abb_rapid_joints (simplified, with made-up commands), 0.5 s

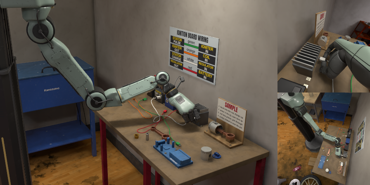R joints -1 27 82 -32 -79 82, 772 -87 27, 39 9 -91, 25 -97 2, 3, tips 22 41 128, 25 72 131, 8 54 75, -13 52 68. Torso joints 564. Base. Camera 216 -1505 734, 18 92 -35, 98 -19 0
MoveAbsJ [-0.8,27.1,82.2,-32.0,-78.7,81.7], v10, fine, tool0;
g_MoveTo 2.6;
Set_thumb [21.8,41.1,127.8];
Set_index [24.9,72.0,130.6];
Set_middle [8.0,53.6,75.3];
Set_ring [-13.4,52.2,67.7];
Set_torso [564.4];
Set_base [0.0,0.0,0.0];

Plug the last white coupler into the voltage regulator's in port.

MoveAbsJ [-0.2,24.8,85.3,-31.7,-79.2,80.8], v40, fine, tool0;
g_MoveTo 0.0;
Set_thumb [22.7,43.9,128.7];
Set_index [24.7,69.6,130.7];
Set_middle [8.0,52.6,89.3];
Set_ring [-13.4,48.2,79.7];
